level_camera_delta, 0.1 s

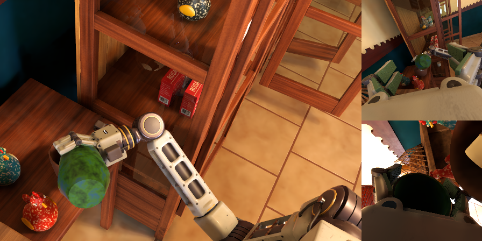R -114 995 550, -84 7 -54, 31 88 -37, 95. L -95 799 226, 26 7 96, 96 6 -26, 112. Camera 1178, 14 80 58, 99 -17 0

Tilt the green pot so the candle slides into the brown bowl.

R499499501496500499474 L500500500500500500500
